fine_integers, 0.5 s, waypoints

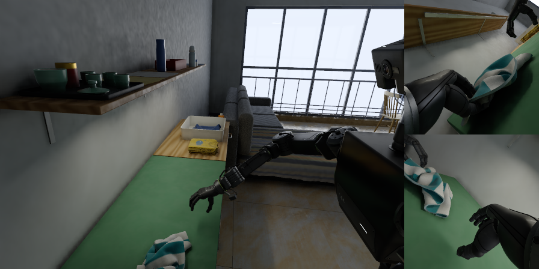R 558 -264 863, 26 7 -96, 94 23 26, 57, tips 13 4 104, 18 74 106, 3 74 105, -10 75 102, -23 76 91. L 648 46 816, 49 -52 -69, -48 51 -72, 19, tips 13 -22 104, 18 -53 105, 4 -54 105, -10 -54 102, -24 -52 92. Base. Camera 452 521 1500, 12 -93 -35, -99 -14 2
55754,-26353,86312,18280,23311,3152,5718,1292,450,10447,1794,7417,10558,311,7439,10542,-1050,7460,10184,-2334,7627,9118,64754,4572,81561,-9803,24646,-10459,1878,1310,-2200,10440,1750,-5324,10535,360,-5353,10545,-1028,-5449,10230,-2353,-5171,9164,0,0,0

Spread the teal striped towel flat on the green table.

55760,-26360,86305,18279,23312,3145,5743,1297,434,10446,1790,7432,10558,314,7453,10544,-1046,7474,10185,-2320,7652,9186,64414,4878,81300,-9801,24648,-10474,0,1299,-3023,10448,1752,-4303,10555,361,-4301,10557,-1029,-4490,10237,-2273,-4206,9171,1,22,0
